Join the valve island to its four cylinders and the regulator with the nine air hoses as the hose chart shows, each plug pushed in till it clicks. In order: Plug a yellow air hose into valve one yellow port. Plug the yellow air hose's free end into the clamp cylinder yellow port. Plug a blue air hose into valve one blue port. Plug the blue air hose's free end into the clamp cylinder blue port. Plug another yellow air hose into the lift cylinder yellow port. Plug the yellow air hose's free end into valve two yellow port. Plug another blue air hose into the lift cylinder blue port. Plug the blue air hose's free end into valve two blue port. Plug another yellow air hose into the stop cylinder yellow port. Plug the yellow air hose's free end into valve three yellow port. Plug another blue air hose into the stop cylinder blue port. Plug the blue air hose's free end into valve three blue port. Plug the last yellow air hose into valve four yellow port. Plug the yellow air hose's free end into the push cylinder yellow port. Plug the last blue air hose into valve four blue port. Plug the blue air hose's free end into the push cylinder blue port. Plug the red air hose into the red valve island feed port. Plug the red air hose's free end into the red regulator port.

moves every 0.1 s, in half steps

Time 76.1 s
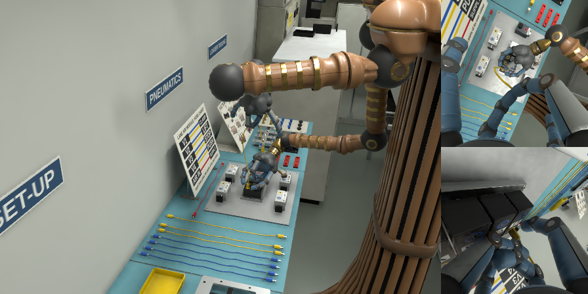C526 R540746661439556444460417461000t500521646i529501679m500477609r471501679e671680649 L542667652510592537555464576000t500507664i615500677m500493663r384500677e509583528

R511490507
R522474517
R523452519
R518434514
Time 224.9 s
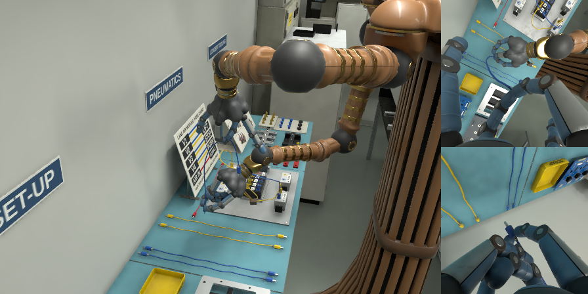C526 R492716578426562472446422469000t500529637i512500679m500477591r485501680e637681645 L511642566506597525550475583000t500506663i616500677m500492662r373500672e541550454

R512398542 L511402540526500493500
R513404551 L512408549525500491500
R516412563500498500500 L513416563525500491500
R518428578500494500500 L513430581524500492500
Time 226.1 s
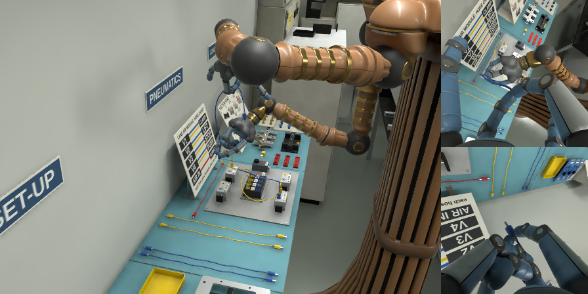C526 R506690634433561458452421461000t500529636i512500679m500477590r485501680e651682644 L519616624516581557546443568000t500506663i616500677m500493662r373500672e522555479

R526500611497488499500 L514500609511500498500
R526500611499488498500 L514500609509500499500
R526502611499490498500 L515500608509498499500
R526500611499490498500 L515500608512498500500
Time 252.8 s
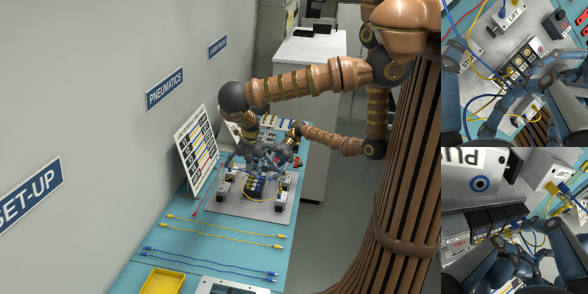C526 R561738673442563449457423454000t500529636i529500678m500476591r471500679e665679627 L542726661509594533518466592000t500506663i616500677m500492662r373500672e516604552

R524474520 L503514475497478492500
R519480516 L505510481499484494500
R512488509 L503504489499490498500
L502500496
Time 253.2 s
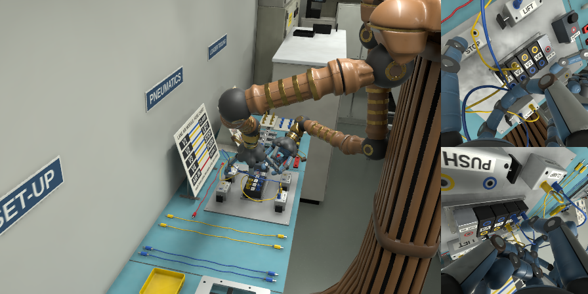C526 R565734676442563449457423454000t500529636i529500678m500476590r471500679e665679627 L542728657509594533504466594000t500506663i616500677m500492662r373500672e516607548

L502498499500500500500
hold
hold
hold
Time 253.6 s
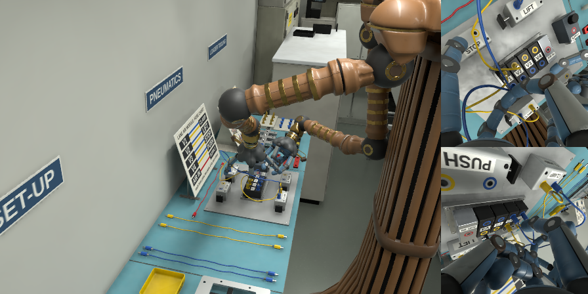C526 R565734676442563448457422454000t500529636i529500678m500476591r471500679e665679627 L542728658509594533504466594000t500506663i616500677m500492662r373500672e516607548

L503500498t500485496m500509499
Lt500499507m500484510
Lt500513503m500484510
Lt500514504m500486507
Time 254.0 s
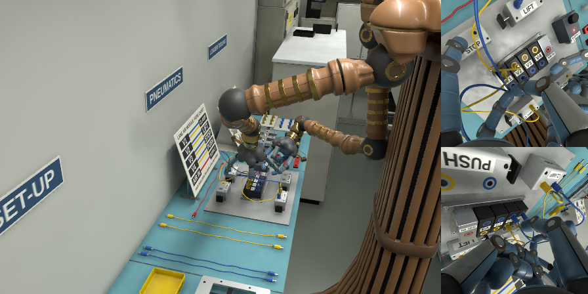C526 R565734676442563448457422454000t500529636i529500678m500476591r471500679e665679627 L542728658509594533504466594006t500507668i616500677m501482671r373500672e516607548

Lt500529515m499486505
Lt500536516m499487503
Lt500538513m499487503
Lt500537505m500487502
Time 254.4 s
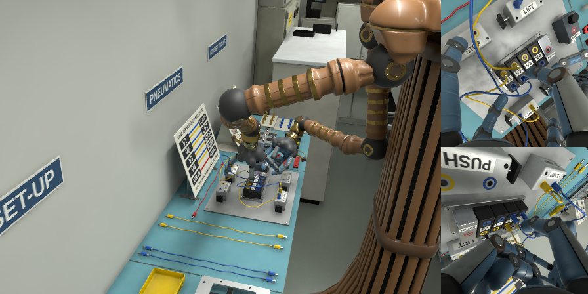C526 R565734676442563448457422454000t500529636i529500678m500476590r471500679e665679627 L542728658509594533504466594064t500549686i616500677m500466676r373500672e516607548

Lt500534500m500486502
Lt500532497m500486502
Lt500532494m500487502
Lt500531491m500492501
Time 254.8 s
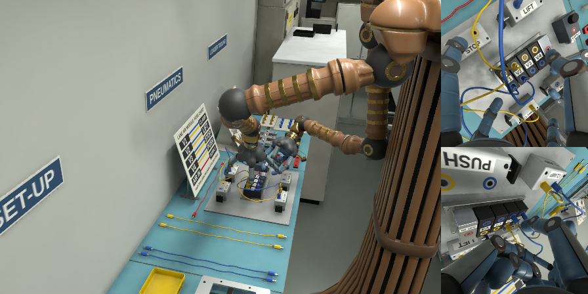C526 R565734676442563448457422454000t500529636i529500678m500476591r471500679e665679627 L542728658509594533504466594124t500594684i616500677m500450679r373500672e516607548

Lt500525491
Lt500517493
hold
hold
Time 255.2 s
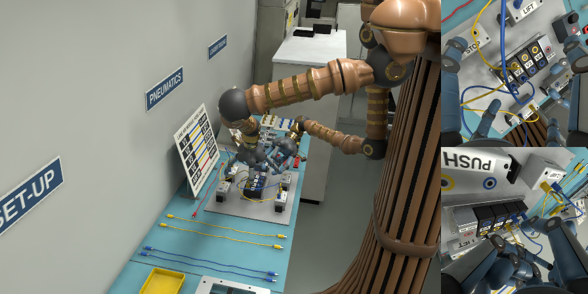C526 R565734676442563448457422454000t500529636i529500678m500476590r471500679e665679627 L542728658509594533504466594155t500620675i616500677m500446679r373500672e516607548

hold
Lt500498501
Lt500496502
Lt500495502
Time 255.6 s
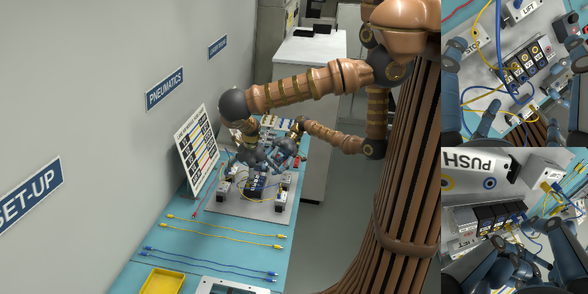C526 R565734676442563448457422454000t500529636i529500678m500476591r471500679e665679627 L542728658509594533504466594154t500619675i616500677m500446679r373500672e516607548

hold
Lt500499500
hold
hold
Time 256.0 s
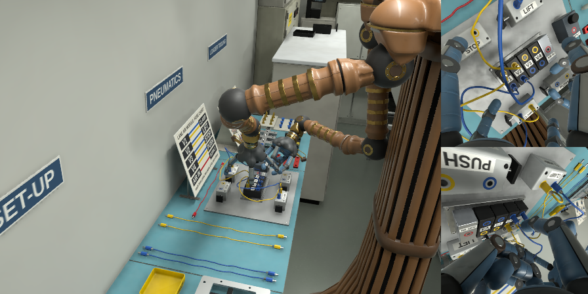C526 R565734676442563448457422454000t500529636i529500678m500476590r471500679e665679627 L542728658509594533504466594151t500616676i616500677m500446679r373500672e516607548

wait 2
Ri510500500r491500500
hold
Ri519500505r481500505
Ri519500505r481500505
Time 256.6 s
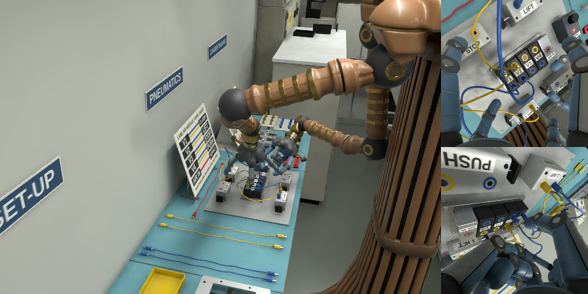C526 R565734676442563448457422454000t500529636i541500680m500476591r460500680e665679627 L542728658509594533504466594151t500616676i616500677m500446679r373500672e516607548

Ri519500504r481500504
Ri520500502r480500502
Ri520500501r480500501
Ri520500500r480500500
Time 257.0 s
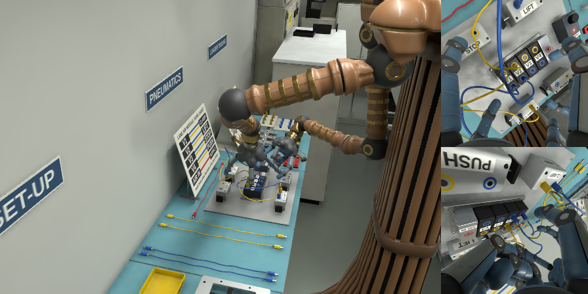C526 R565734676442563448457422454000t500529636i567500684m500476590r434500685e665679627 L542728658509594533504466594151t500616676i616500677m500446679r373500672e516607548

Ri520500499r480500499
Ri520500498r480500498
Ri518500497r482500497
Ri515500496r485500496
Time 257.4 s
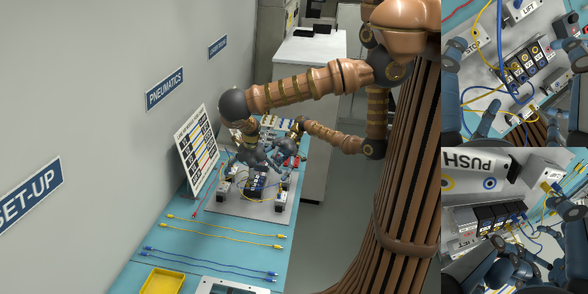C526 R565734676442563448457422454000t500529636i591500683m500476590r410500683e665679627 L542728658509594533504466594151t500616676i616500677m500446679r373500672e516607548

R503496501i511500496r488500496 L501492497
R517480513 L501466497e490474499
R534462528 L502436499
R547450537 L502416499
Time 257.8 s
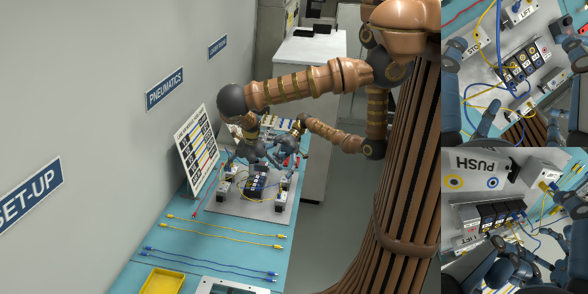C526 R568730680442563449456423454000t500529636i602500679m500476591r398500679e665679627 L542721658509594533504466594151t500616676i616500677m500446679r373500672e514602547

R551444541 L503404498
R552440546 L502400499
R548436543 L502402499
R540426534 L501412497
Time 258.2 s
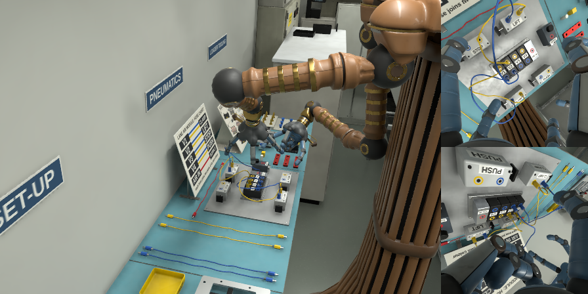C526 R579718689442563449456423454000t500529636i602500679m500476591r398500679e663680630 L542700658509594533504466594151t500616676i616500677m500446679r373500672e510589543

R528420523 L502424499
R515426509e498502527 L502456496
R506438501e515500528
R501446497e524500532
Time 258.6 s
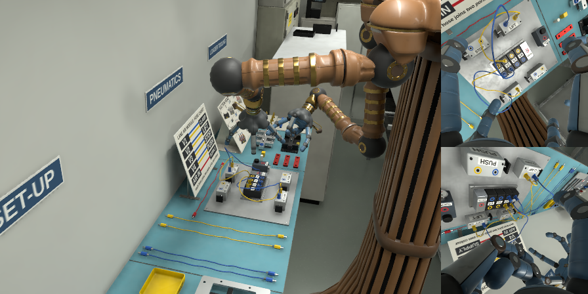C526 R583702692442564449456423454000t500529636i602500679m500476591r398500679e664680635 L542690657509594533504466594151t500616676i616500677m500446679r373500672e509583542

R502446499e523500533 L502500499
R502444499e521500534
R501450497e517500532
R501470497e510500520
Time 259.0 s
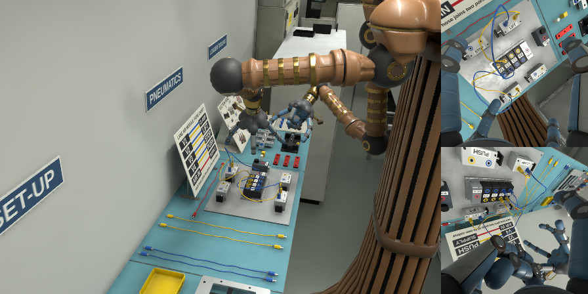C526 R583691692442564449456423454000t500529636i602500679m500476591r398500679e670680641 L542690658509594533504466594151t500616676i616500677m500446679r373500672e509583542

Re501500509
hold
hold
Ri491500501r509500501
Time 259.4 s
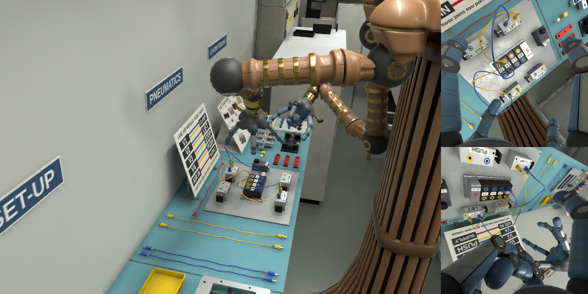C526 R583690693442563448457422454000t500529636i602500679m500476591r398500679e670680642 L542690658509594533504466594151t500616676i616500677m500446679r373500672e509583542

Ri480500504r520500504
Ri480500503r520500503
Ri480500502r520500502
Ri480500501r520500501
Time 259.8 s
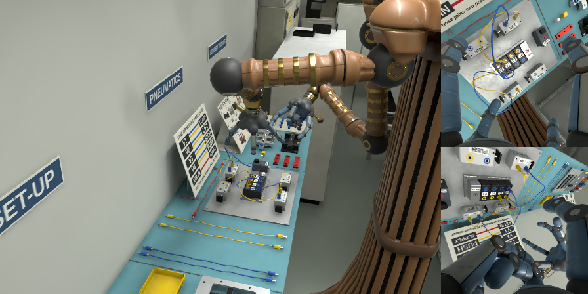C526 R583690693442563448457422454000t500529636i580500682m500476591r420500682e670680642 L542690658509594533504466594151t500616676i616500677m500446679r373500672e509583542

Ri481500500r520500500
Ri483500500r518500500
Ri484500499r516500499
Ri485500499r515500499
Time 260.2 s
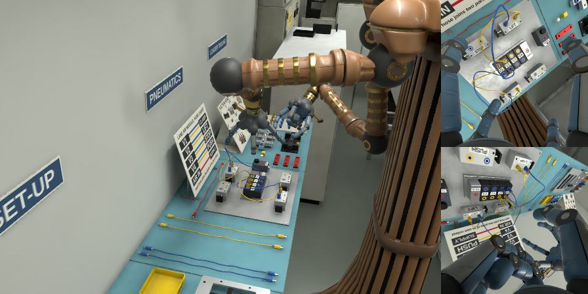C526 R583690693442563448457422454000t500529636i558500682m500476590r443500682e670680642 L542690658509594533504466594151t500616676i616500677m500446679r373500672e509583542

Ri486500499r515500499
Ri487500499r514500498
Ri487500498r514500498
Ri487500498r514500497 L503498493t500488503i530500481m500504500r481500485
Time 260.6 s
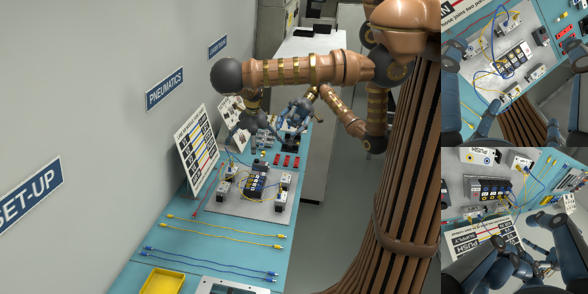C526 R583690693442563448457422454000t500529636i541500681m500476591r461500681e670680642 L542690658509594533504466594151t500616676i616500677m500446679r373500672e509583542

Ri489500498 L499502472498502501500t500483503m500509499
Rr505500499 L496506448494504501500t500481502m500513493
L494510426490506504500t500487500m500512490e496478467
L493512413489506505500t500490500m500511488e496476460
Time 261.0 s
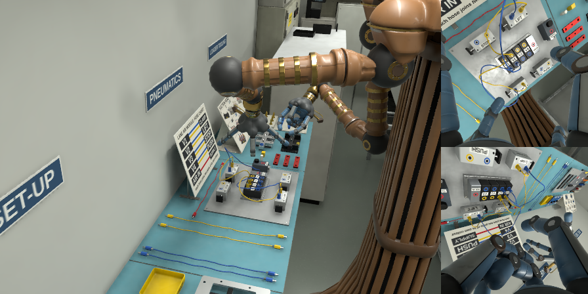C526 R583690693442563448457422454000t500529636i530500679m500476590r470500679e670680642 L541692648508595529507470595116t500594679i645500659m500459673r357500660e509580537

L494514403489506505500t500488499m500511490e498480452
L492514399488508503500t500486500m500511494e499474449
L493516398486508504500t500484500m500510497e500474455
L493516398486508504500t500485500m500511499
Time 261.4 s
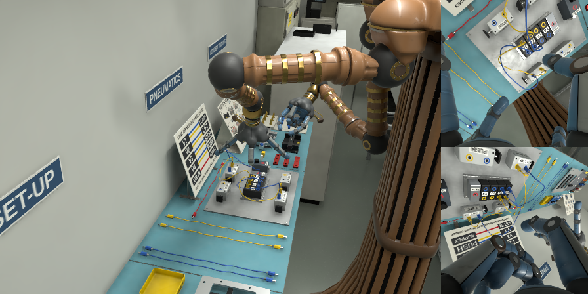C526 R583690692442563448457422454000t500529636i530500679m500476591r470500679e670680642 L538695626506598520513479597085t500577679i645500658m500472663r357500660e508575525

L493516401486508504500t500488500m500512500
R501498494 L493514401486508504500t500488500m500505500
R498500473500502500500 L492516399486508504500t500488500m500505500
R491500447500506500500 L492518399487508506500t500488500
